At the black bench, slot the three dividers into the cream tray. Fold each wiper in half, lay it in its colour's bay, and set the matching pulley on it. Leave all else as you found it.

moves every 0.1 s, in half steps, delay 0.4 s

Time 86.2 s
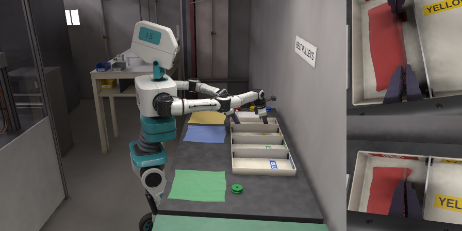C520 R641700717532592521485526405013e560634656 L599699724546588508485517403017e529642782

R498492496 L498492494
R499486492 L499486490498500500500
R499482490498500502500 L499482490498500502500
R499478490 L499476490496500502500
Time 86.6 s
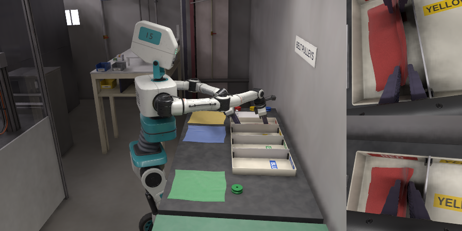C520 R641700717533593518485524404018e560633659 L599699724546588508485517403018e529642782

R499472492 L499472492
R497466492 L498466494496500500500
R496460496 L496462494496500502500
R496454498 L494454498496500502500
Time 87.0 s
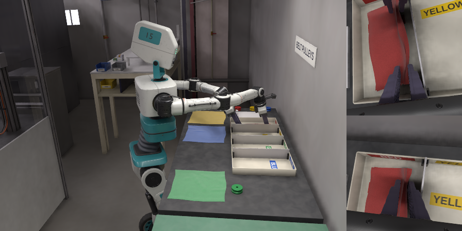C520 R641696715532593517485522404018e560632658 L599696722545589507485516402018e529641781

R494452502 L494450500496500502500
R488444501500500502500 L490446501496500504500
R486444501 L488444503496500504500
R492464501502498502500 L492464503
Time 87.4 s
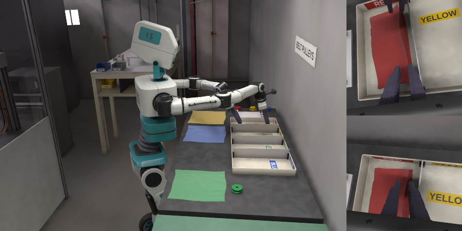C520 R640689714532593516485522404018e560628655 L598688720545589504485512402018e530638782

hold
hold
hold
B499500501
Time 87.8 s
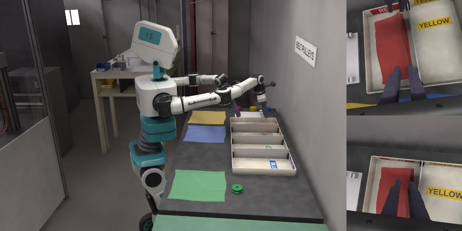C520 R638677714531593517485522404018e560622654 L596676721543590501484509402018e530632783

B492500510
B482500525
R496496502 B476499534
R494496504 B479499529
